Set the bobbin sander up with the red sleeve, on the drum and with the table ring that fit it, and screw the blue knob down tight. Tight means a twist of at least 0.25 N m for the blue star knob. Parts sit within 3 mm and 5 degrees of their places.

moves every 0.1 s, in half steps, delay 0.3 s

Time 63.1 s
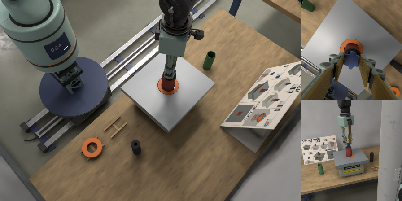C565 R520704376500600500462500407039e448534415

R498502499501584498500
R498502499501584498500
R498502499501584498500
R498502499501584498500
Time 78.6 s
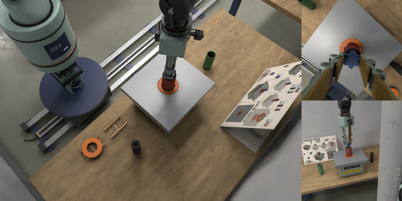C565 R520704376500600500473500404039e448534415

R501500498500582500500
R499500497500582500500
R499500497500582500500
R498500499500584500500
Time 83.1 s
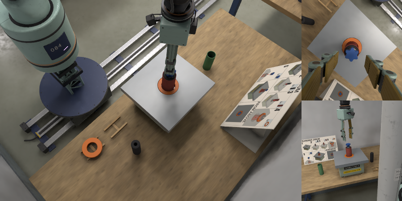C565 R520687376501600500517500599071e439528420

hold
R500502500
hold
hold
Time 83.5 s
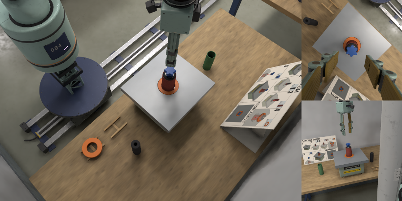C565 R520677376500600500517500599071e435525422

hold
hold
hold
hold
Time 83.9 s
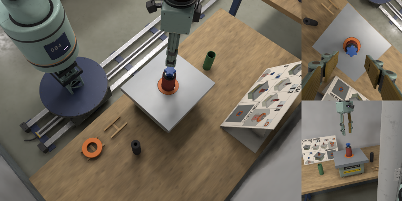C565 R520677376500600500517500599071e435525422

hold
hold
hold
hold
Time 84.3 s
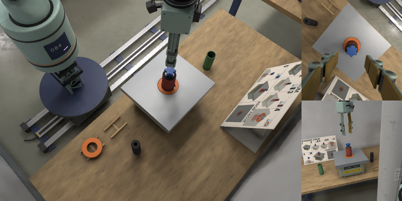C565 R520677376500600500517500599071e435525422

hold
hold
hold
hold
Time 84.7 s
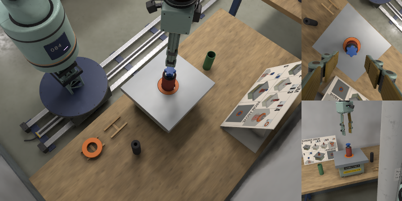C565 R520677376500600500517500599071e435525422

done
